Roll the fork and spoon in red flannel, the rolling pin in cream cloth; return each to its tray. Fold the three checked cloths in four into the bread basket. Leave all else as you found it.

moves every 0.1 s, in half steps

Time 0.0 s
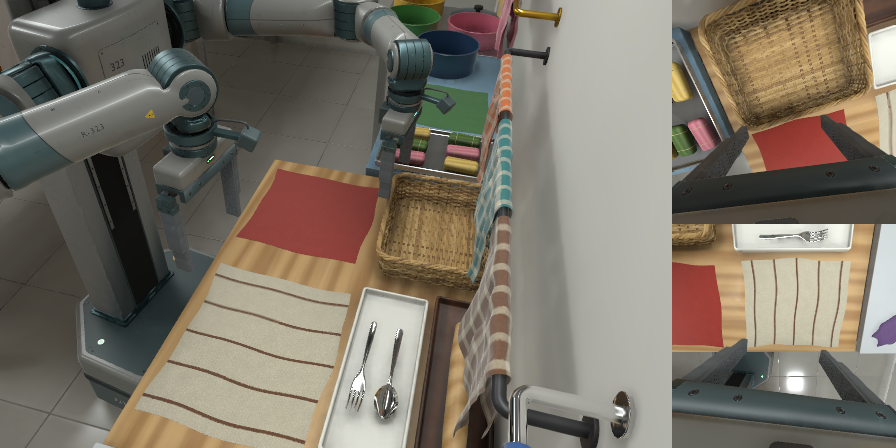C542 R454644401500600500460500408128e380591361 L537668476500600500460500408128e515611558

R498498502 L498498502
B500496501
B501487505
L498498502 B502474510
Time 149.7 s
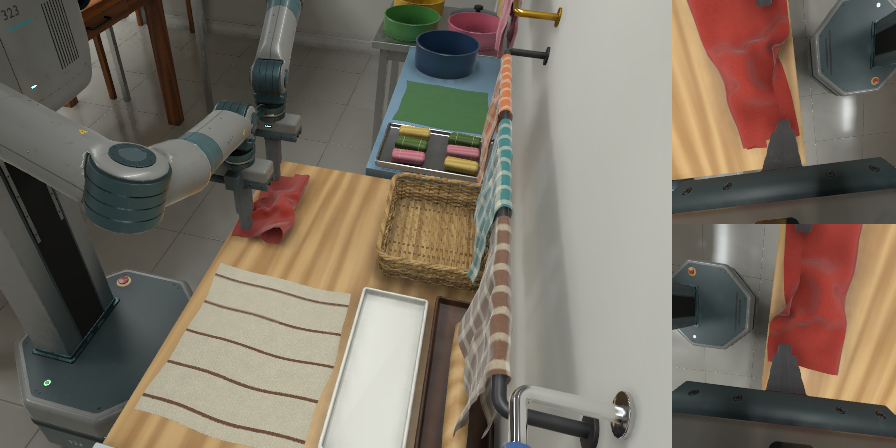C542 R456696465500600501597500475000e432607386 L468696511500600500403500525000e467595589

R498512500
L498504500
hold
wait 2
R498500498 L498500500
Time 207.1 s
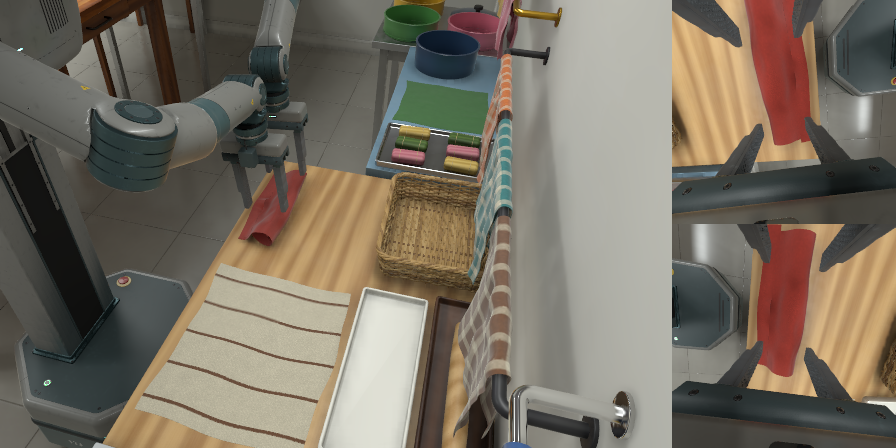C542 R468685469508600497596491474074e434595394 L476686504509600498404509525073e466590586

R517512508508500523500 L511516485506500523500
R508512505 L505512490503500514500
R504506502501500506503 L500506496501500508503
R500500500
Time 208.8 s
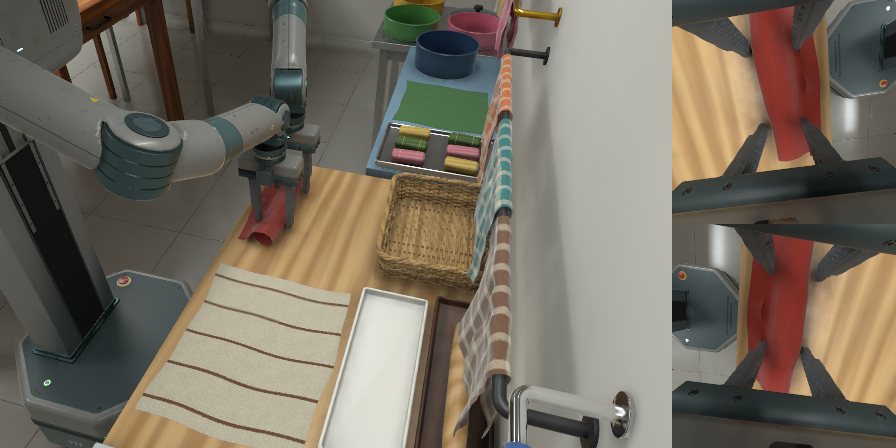C542 R471697470500600500597500474056e433603398 L479697502500600500403500525061e467596579

R494506499 L494504499
R492502499500500500490 L490502501500500500484
R490500499500500500490 L486498501
R490498501500500500495 L484498503500500500490
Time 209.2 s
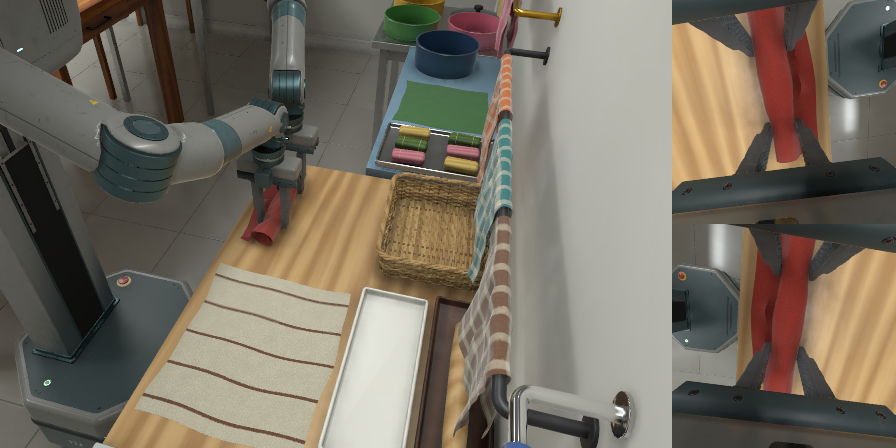C542 R470697470500600500597500474046e433603398 L478698502500600500403500526032e467597579

R490498501 L484498503
R490498501500500500490 L484498503500500500492
R490498501 L486498503
L488498503
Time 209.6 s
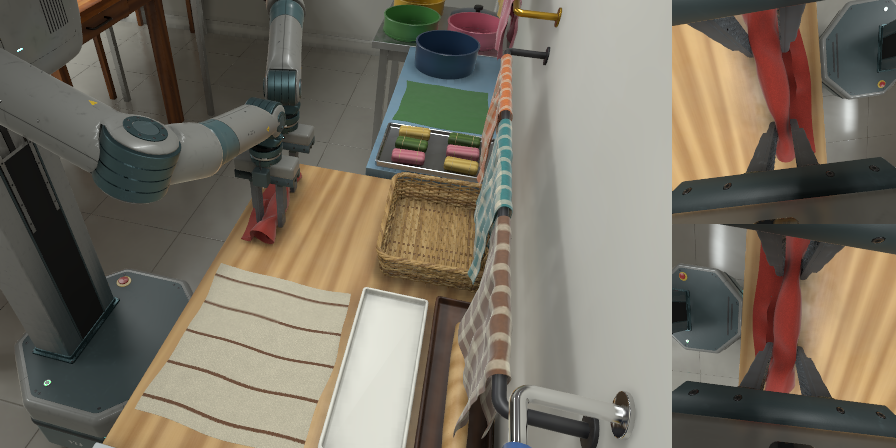C542 R469697471500600500597500474040e433603398 L476697503500600500403500526023e466597580

hold
R496500500
R496500500500500500508
L498498500500500500503
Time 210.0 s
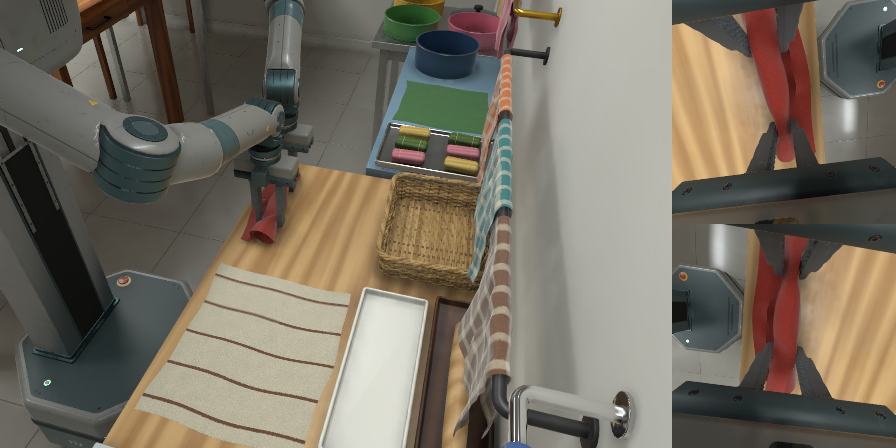C542 R469697471500600500597500474040e433603398 L475697503500600500403500526025e466597580

Le503498494
L498498500500500500497
hold
hold
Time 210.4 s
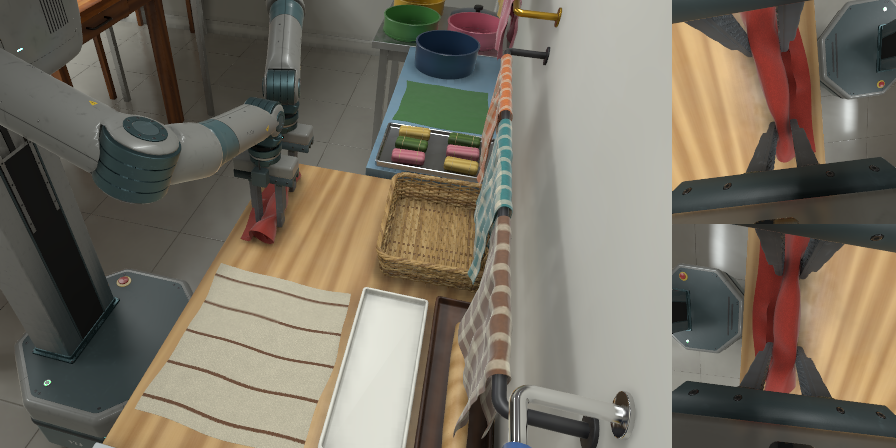C542 R468697471500600500597500474040e433604398 L475697503500600500403500526024e466596580

hold
hold
R498500498500500500505 L496498500500500500496
hold
hold
